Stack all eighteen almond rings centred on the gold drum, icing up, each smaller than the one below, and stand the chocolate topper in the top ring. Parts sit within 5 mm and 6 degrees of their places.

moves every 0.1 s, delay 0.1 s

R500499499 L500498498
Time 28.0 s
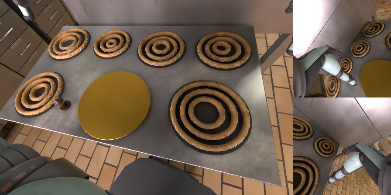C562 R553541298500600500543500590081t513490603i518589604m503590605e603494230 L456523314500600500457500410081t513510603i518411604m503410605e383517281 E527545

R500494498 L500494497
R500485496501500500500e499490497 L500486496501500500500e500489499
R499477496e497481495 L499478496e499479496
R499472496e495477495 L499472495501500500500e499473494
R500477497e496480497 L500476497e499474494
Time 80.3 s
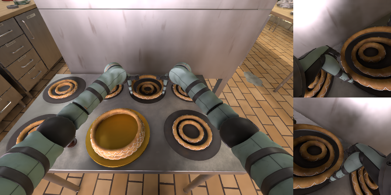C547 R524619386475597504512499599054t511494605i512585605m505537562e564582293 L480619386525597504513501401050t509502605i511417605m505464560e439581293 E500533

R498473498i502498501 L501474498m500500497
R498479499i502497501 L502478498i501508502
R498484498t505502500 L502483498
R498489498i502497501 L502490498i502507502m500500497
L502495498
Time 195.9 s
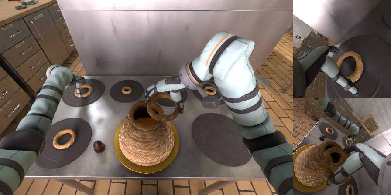C547 R511575313499600500407499537081t513486601i518591603m504592604e579585289 L410624384499600503519503402081t513526594i518396595m503395596e417586286 E500533

R480505498m500490502
R491504499t498512503i499485504
Rt498513503
R500498498500500501500
Rt499514503i499486504
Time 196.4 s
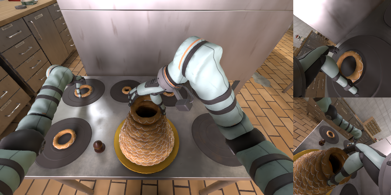C547 R501577313498600501406498534081t513485601i518590604m504591605e570587290 L410624384500600503519503402081t513526594i518396595m503395596e417586286 E500533

Rt499513503i499487504m500491501
Rt499511503i499488504
R501501500t499508502i500490503m501492501
R501505500t499508502i500491503m501493501
R500507500t499507502m501494501
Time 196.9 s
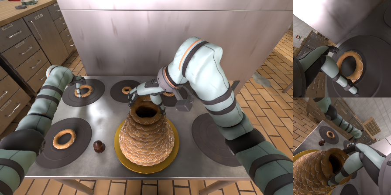C547 R500578313498600501406497534081t513485601i518590604m503591605e570588290 L410624384500600503519503402081t513526594i518396595m503395596e417586286 E500533

R500506500i499492503
R501505499t499506501
R501504499t499505501i499493503m500494501
R501502499t499504501
Rt499507502i499492503
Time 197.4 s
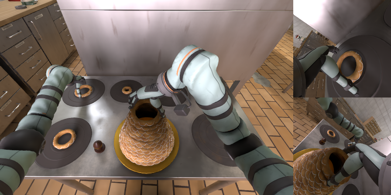C547 R500582313497600501406497534081t513484601i518591604m504592605e570591288 L410624384500600503519503402081t513526594i518396595m503395596e417586286 E500533

Rt499511503i499489504m500493501
Rt499512503i500488504m500492501
Rt499510503
Rt499505502i500495502m500496501 L501500499t500495503i500506504m500506504
Rt500499500i499500500m501500500 L502505499t500489507i500511508m500512508
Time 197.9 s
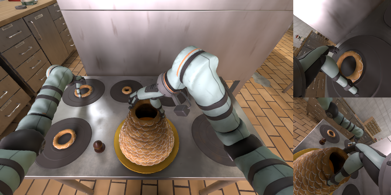C546 R500582314497600501406497534081t513485601i518591603m503592605e570591288 L410624384500600503519503402081t513526594i518396595m503395596e417586286 E500533

Rt500499499i500501499m500501499 L502505498t500489507i500512508m500513508
R501498499t500499499i500502499m500502499 L502501498t500492505i500513507m500513506
R501496498t500499499i500503499m500502499 L501499498500499500500t500495502m500506502
R501493498t500498499i500504498m500503498 Lt500492503i500506502m500505501
R501488500t502494496i500511492m500509494 Lt500490503m500501500
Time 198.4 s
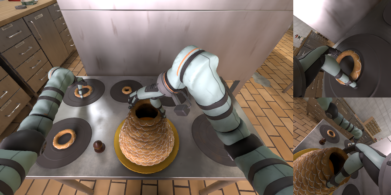C547 R500581313497600501406497534081t513481599i517592603m504594604e570591288 L411626384500600503519503402081t513515602i518410604m503411605e418587286 E500533

R501480502t502493495i500512492m500510493e499486508 Lt500477505i499512503m500506501
R506480512500502500500t501496496i500507494e499486508 Lt501465504i499521504m500511501
R515488529500507500500t498499498i500502498m500503497e501491505 Lt501463503i499525504m500513501
R521494541500512500500e501495502 L501499499
R522497546500516500500e500496502 Lt501468503i499522504m500513500
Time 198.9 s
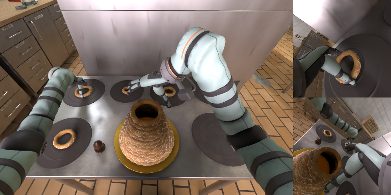C546 R503574320498600501408497538081t514475594i517603595m504604597e571584292 L411626384500600503520503402081t512509604i518412604m503412605e418586286 E500533

R522499545501518500500e498497502 L501494498t501474504i500518504m500510501
R521501542501519500500e496499502 L500486498t501480503i500514503m500507500
R519504539501519499500e494499501 L502474497501501500500t501471503i500520503m500511500
R518509537501519499500 L506462494500503500500
R518513535501519500500 L514458488500506500500t502467504
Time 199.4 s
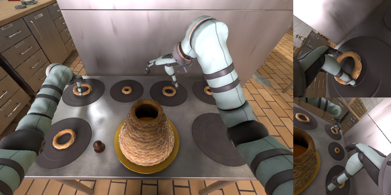C547 R515575345498600500425498566081t513475594i517603595m504604596e570582292 L411620384500600503519503402081t512511603i518414605m503414605e417586286 E500533

R517518533501519500500 L524462480500510500500
R516523531501519499500 L531467475500514500500i499517503m500508501
R515528530502519499500 L534471472500516500500t502467504
R514531529502519499500 L536472472499517500500
R515533530501519500500 L536473472499517500500
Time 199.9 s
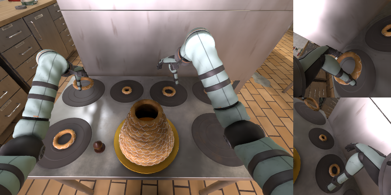C546 R523587364499600501453499588081t513475594i517603595m504604596e568584292 L424602373500600504498504400081t512511603i518415606m503415606e416591283 E500533

R515535530501519500500 L535474472499518500500t503465504i499518503m501510500
R514538530501518499500 L534475472499518499500t503464504i499519503
R512541525501513499500 L534475473499518499500
R509544518 L533475474499518500500
R506540510502502500500 L533475474499518499500t501467504i499517503m500509500
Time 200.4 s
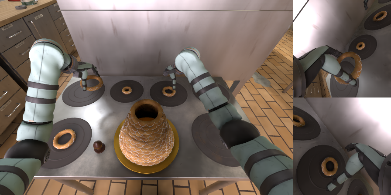C547 R531608381500600501484499599081t513475594i517603595m504604596e565583292 L443588359501600504465504406081t513511603i518415606m503415606e419593282 E500533

R503530503 L533475474499519499500t501469504i499515503m500508500
R501518499501500500500 L533476474499519500500t501472504i499514503m500507500
L534477473499518500500t501473504i499513503
R500500498 L535479472499518499500t500474504
L537482470500518499500t500473504i500515503
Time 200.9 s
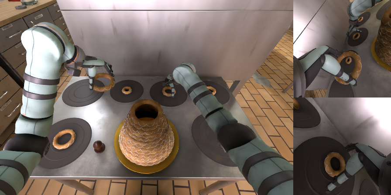C547 R532622384500600502485498599081t513475594i517603595m504604596e564586291 L461576345501600503436503423081t513510603i517414605m503415606e419587286 E500533

L539487469500518499500t500469503i500518503m501509500e511494507
L540491468499518499500m501510500e515497507
L541494467499517499500e517498506
L541497467499516500500t501469503i499521503m500512500e520500505
L540498468499514500500t501472503i499518503m500510500
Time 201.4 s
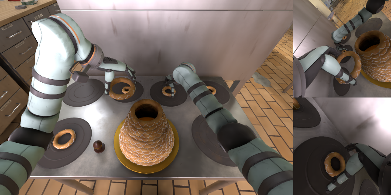C547 R532622384500600502485498599081t513475594i517603595m504604596e564586291 L482570328502600502414503449081t513509604i518413605m504414605e424584290 E500533

L539499469499511499500t500479504i499514503m500508501
L532502474499508499500t501472504i499518504m500510501
R500498498 L521505483e516509498
L511504491500501499500t501473504
L504501495t500474504i499517504
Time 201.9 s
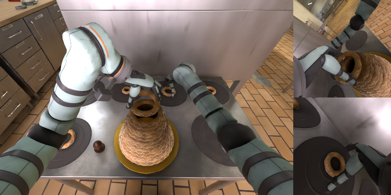C546 R532622384500600502485498599081t513475594i517603595m504604596e563586291 L500572314502600501406503465081t513510603i518413605m503414606e433584291 E500533

hold
Lt500475504i500516503m500509501
hold
Lt500475504i500514503
hold
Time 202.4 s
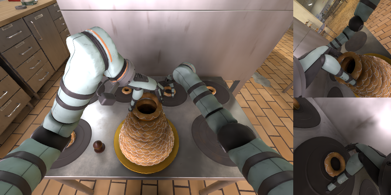C547 R532622384500600502485498599081t513475594i517603595m504604596e564586291 L501573313503600501406503465081t513511603i518415605m503415606e434585291 E500533

R500498498
Lt501470504i499515503
Lt501466504i499518503m501510500
Lt501464503i499519503m501511500
Li499520503
Rt500501501i500498502m500497502 L500499499i499519503
Rt500506504i500496503m500495503 L499503500t502464503m500511500
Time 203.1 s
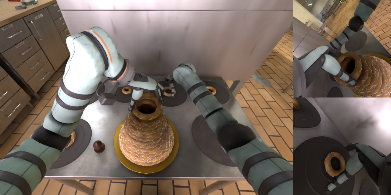C547 R532622384500600502485498599081t513475594i517603595m504604596e564586291 L501573313503600501406503465081t512511603i518415606m503415606e434585291 E500533

Rt500509506i500495504m500495504 L499506500
Rt500505503i500494504m500496503 L499507499
Rt500501500i500494503m500496503 L500506499
Rt500499499m500496502 L500505499
Rt500501501m500497502 L500504499
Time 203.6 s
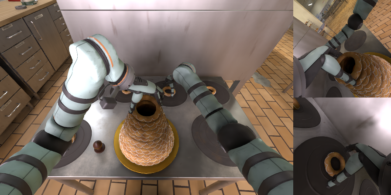C547 R532622384500600502485498599081t513482599i517596600m504598601e564586291 L501576314503600501406503465081t513511603i518415606m503415606e435589289 E500533

R500498498
Rt500502501m500499500
Rt500511503i500493503m500495501
Rt500502500i500501499m500499500
Rt500509502i500496501m500497501 Lt501473504i500514503m500508500
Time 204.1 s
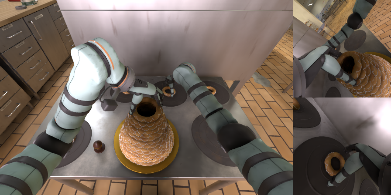C546 R532622384500600502485498599081t513486601i517593602m504594603e564586291 L501578314503600501406504465081t513511603i517415606m503416606e435590288 E500533

Rt500496499i500503499m500503500 Lt500491502i500504501m500503500
Lt500501500i500499500m500499500
Lt500501500i500499500m500499500
Lt500501499i500498499m500498500
Lt500502499i500498499m500498499
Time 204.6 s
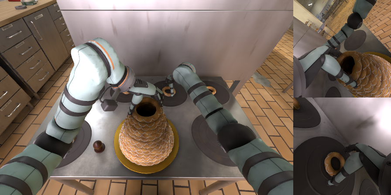C547 R532622384500600502485498599081t513485601i517594601m504595603e564586291 L501578314503600501406503465081t513514602i518413605m503413606e435590288 E500533

Lt500504498i500493497m500492497
Lt499507495i500490494m500489494
Lt497505496i500487492
Lt500501498i500493495
Li500497498
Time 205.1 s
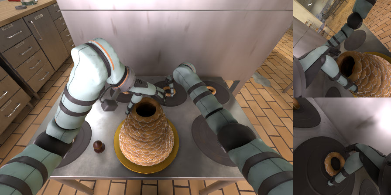C547 R532622384500600502485498599081t513485600i517594601m504595603e564586291 L501578314503600501406503465081t511521597i517403599m503403601e435590288 E500533

Lt502499501
L499497499
L499494499
L500491498
L498485498e500490506
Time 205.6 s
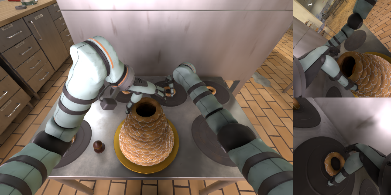C547 R532622384500600502485498599081t513485600i517594601m504595603e564586291 L501576314503600501406503465081t513520598i517402598m503402600e434589289 E500533

L492480499e495485507
L476484498500498500500e479489502
L458492498500496500500e464497494
L448497498500494500500e457501488
L446499498500492500500e456502484
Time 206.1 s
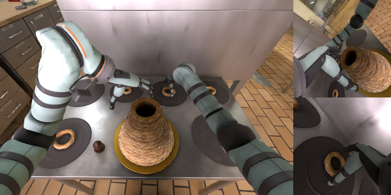C546 R532622384500600502485498599081t513485600i517594601m504595603e564586291 L488570313503600502408504461081t513520598i517402598m503402600e425584290 E500533

L447501497500491501500e459504479
L448504497499491501500e462507475
L449510497499491501500e467512471
L450517498500490501500e473519467
L453524498500490501500e481525465
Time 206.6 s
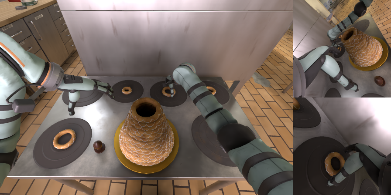C546 R532622384500600502485498599081t513485600i517594601m504595603e564586291 L459574313503600502416504446081t513520598i517402598m503402600e403587277 E500533

L457529498499490501500e490530464
L460533498500490501500
L461534498500490501500
L461535498500490501500e510531467
L461536498500491501500e512528469
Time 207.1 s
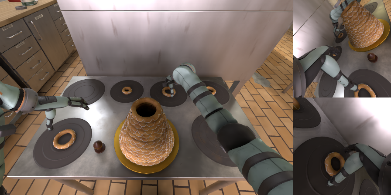C546 R532622384500600502485498599081t513485600i517594601m504595603e564586292 L435591312503600502428504431081t513520598i517402598m503402600e397603257 E500533

L462537499499492501500e512523471
L465539499500493501500
L474542498
L484543498e535522488
L493535498e532517494
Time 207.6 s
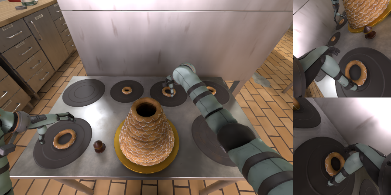C546 R532622384500600502485498599081t513485600i517594601m504595603e564586292 L417614312503600503436504424081t513520598i517402598m503402600e407617242 E500533

L499525498e524511497
L500512499e513505500
L500502499e505501502
hold
hold
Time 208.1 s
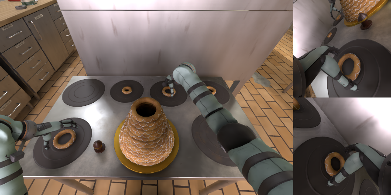C546 R532622384500600502485498599081t513485600i517594601m504595603e564586292 L416623312502600503436504424081t513520598i517402598m503402600e417622239 E500533

L500504499t500498501i500502501m500502501
L500509499499499501500t499492504i500507505m500508505
L500506499t500489505i500511506m500511505
L501502500i500512505m500511503
Lt500494503i500514503m500511502
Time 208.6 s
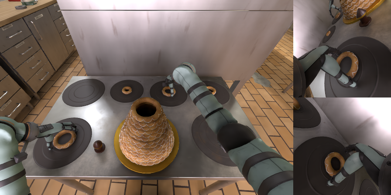C546 R532622384500600502485498599081t513485600i517594601m504595603e564586292 L416626312501600502436502423081t513512602i517409603m503410604e419623238 E500533

L500498499t500492502i500509501m500512501
Lt500491501i500504500m500506500
Lt500502499i500499500m500505500
Lt500495502i500504501m501500500
Lt500490504i500508502m500502501
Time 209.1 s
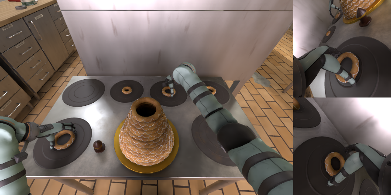C546 R532622384500600502485498599081t513485600i517594601m504595603e564586292 L416626312501600502436502423081t513511602i518417605m503418605e419623239 E500533

Li500508501m500502500
L501498499
L501490499m500503500
L501478499e486493507
L505465499500502500500e475487511
L511456500500503500500e465480514
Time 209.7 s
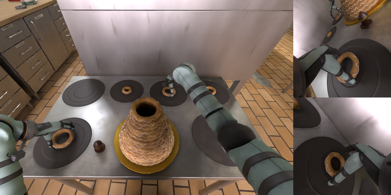C546 R532622384500600502485498599081t513485600i517594601m504595603e564586291 L416621312501600502436502423078t513509604i518418605m503418605e416621239 E500533

L521454500500505499500e466476518
L531455500500507499500e473475522
L537458500500507499500e479473527
L540459500500508499500e484472531
L540459500500509499500e489470535
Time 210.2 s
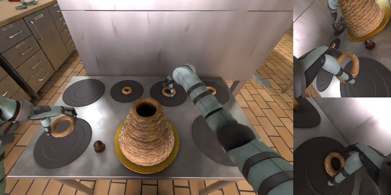C546 R532622384500600502485498599081t513485600i517594601m504595603e564586292 L429599312501600501429502430078t513509604i518419605m503418605e399608250 E500533

L540460500500509499500e494468537
L540460500500509499500e500467538
L541461500501509499500e506467539
L544464500501509499500e514470539
L547469500500510499500e523474538
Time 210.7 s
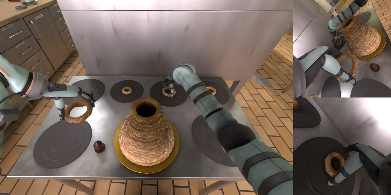C546 R532622384500600502485498599081t513485600i517594601m504595603e564586291 L451577313501600501418501443078t513509604i518419605m503418605e395589269 E500533

L551476500500510499500e531480534
L554484500500509499500e538488530
L555491500501508499500e543495526
L556496500501508499500e547501522
L554498500500507499500e548503517
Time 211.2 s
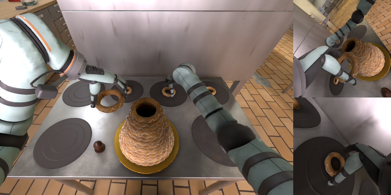C546 R532622384500600502485498599081t513485600i517594601m504595603e564586291 L478568314501600500409501458078t513509604i518419605m503418605e412578288 E500533

L550500500500505499500e545504512
L537503499501503499500
L523505498
L511503498
hold
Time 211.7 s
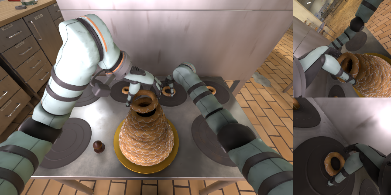C547 R532622384500600502485498599081t513485600i517594601m504595603e564586291 L500569314501600500406501465078t513509604i518419605m503418605e431579293 E500533

hold
L500498499500500499500
L501499499
L501505499
L500510498
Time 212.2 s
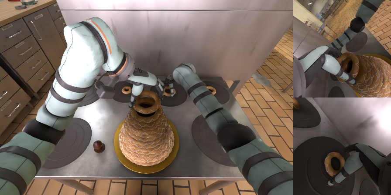C547 R532622384500600502485498599081t513485600i517594601m504595603e564586291 L501570314502600500406502465078t513509604i518419605m503418605e432580293 E500533

L500510498
L500507498
L500503498
hold
hold
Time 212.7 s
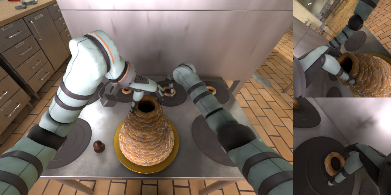C547 R532622384500600502485498599081t513485600i517594601m504595603e564586291 L501575313503600500406503465078t513509604i518419605m503418605e432584291 E500533

hold
L499499500
hold
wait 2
R499504499t500505503i500496503m500493503 Lt500496501i500503500m500501500
R499509499t500510504i500491504m500488502 Lt500499500i500500501m500500501
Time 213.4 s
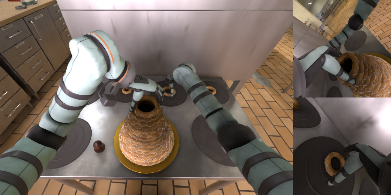C547 R532622384500600502485498599081t513485600i517594601m504595603e564586291 L501575314502600500406502465078t513509604i518419605m503418605e432584291 E500533

R500507499t500511503i500488503m500487501 L500498499t500501500i500499500m500499500
R500503499t500511502i500487502m500489500 L500497499t500501500i500499500m500498500
Rt500506501i500490500m500488501 L500494499t500502500i500498500m500498500e503500500
Rt500502500i500491499m500494500 L499491499t500502499i500497500m500497500e503496502
Rt500491498i500501500m499500500 L499485501t500507497i500490497m500490498e501489505
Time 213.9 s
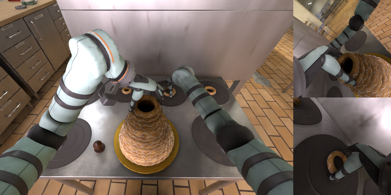C546 R532626384500600502485498599070t513496604i517579605m504578605e563586291 L501574314502600500406502465081t513511603i518416605m503416605e432584291 E500533

Rt500497500i500500501m500501500 L497480507500499500500t500505498i500492497e500484507
Rt500504501i500499501m500499500 L490485523500496500500t500502499e500489505
Rt500512503i500489500m500492500 L484494539500491500500t500499500e502496502
Rt500504501i500501500m500498500 L481498547501487500500e504498502
R500497499t500503501 L480499548501483501500e505498502
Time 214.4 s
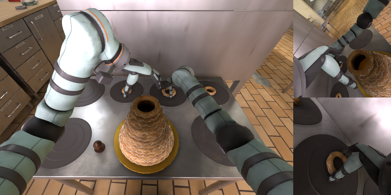C546 R532626384500600502485498599069t513494604i517576606m503576605e563586291 L497568324502600500409502458081t513515601i518407602m503406604e432578294 E500533

R500489498t500508502i500501500 L481501546501481501500e507498502
R500478497500499500500t500510502i500497500m500498500 L482504544501481500500e508499501
R499465495500497500500m500496500 L483510541501481500500e508502500
R496456491500494500500t500507501i500496500 L484516539501481501500e508504499
R493453483500490500500 L485522535501481501500
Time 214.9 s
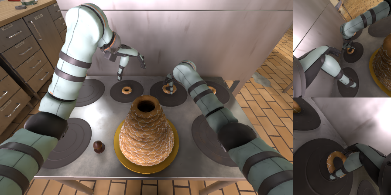C547 R532617383500600502483498599068t513497605i518577606m503577605e564585292 L487570350502600500428502430081t513514601i518407602m503406604e435577295 E500533

R490453475500486500500 L486527532502481501500
R488455471500484500500 L487532530502481501500
R486456469499483500500 L488535528501481500500
R486457468499482500500 L488537529501481500500
R486457469499481500500 L487539530501481501500
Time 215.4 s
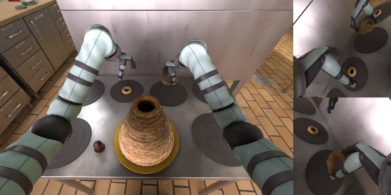C547 R526593371499600503459497591067t513496605i518577606m503576605e567584292 L479586369501600500457501410081t513514601i518407602m503406604e437580293 E500533

R486458469499481500500 L488541529501483501500
R486459468499481500500 L489542527502485501500
R485462465499481500500 L491544520502491500500
R483467462499481500500 L493544512
R481474457499482500500 L497536505
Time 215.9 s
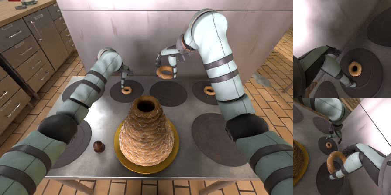C547 R518571353499600502429498571067t513496605i518577606m503576605e568577295 L473610384500600501484501401081t513514601i518407602m503406604e441580294 E500533

R479481453499482501500 L499524500
R478489451499483501500 L500512498
R478496451499484500500e500502499
R479499451498485500500e497504499
R480500455498488500500e496504500
